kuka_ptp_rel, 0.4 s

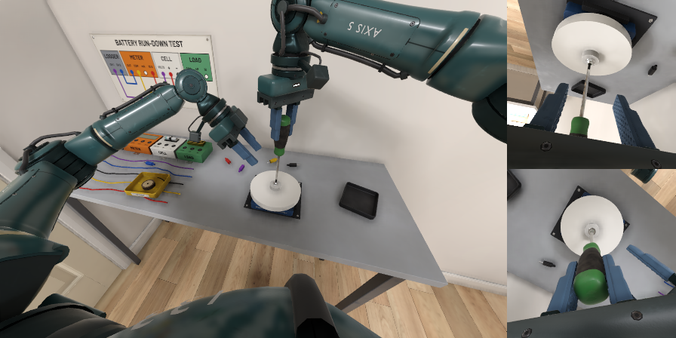R joints 111 1 -87 66 -72 102 -161, 472 44 1053, 1 0 -100, -74 67 -1, 29. L joints 74 48 -58 103 106 -77 -33, 470 110 983, 6 -65 -76, 100 8 2, 56. Torso joints 306. Base. Camera 111 21 1243, 74 19 -65, 25 -97 0

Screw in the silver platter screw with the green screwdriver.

R: PTP_REL {A1 2.19, A2 0.14, A3 -3.61, A4 -0.18, A5 3.14, A6 -1.80, A7 44.89}
R: GRIP(0.0)
